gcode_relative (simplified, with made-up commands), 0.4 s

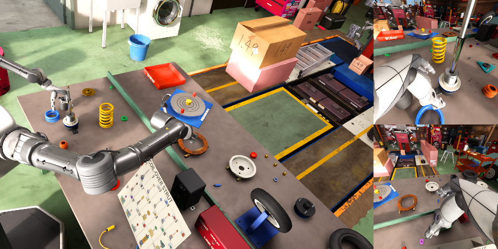R 527 -631 1238, 40 29 -87, 52 -85 -4, 104, tips 9 -10 133, 25 112 135, 7 113 135, -11 113 131. L 578 132 907, -34 -47 -82, -81 59 1, 56, tips 11 -2 134, 16 -100 136, 7 -47 80, -11 -43 71. Base. Camera -357 -916 2171, 70 21 -68, 46 -86 21

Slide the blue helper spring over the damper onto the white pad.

T1 G91 G1 X-0.1 Y0.4 Z0.2
T2 G91 G1 X-9.8 Y65.5 Z-13.2 A1.8 B-1.6 C-0.3 S60.2
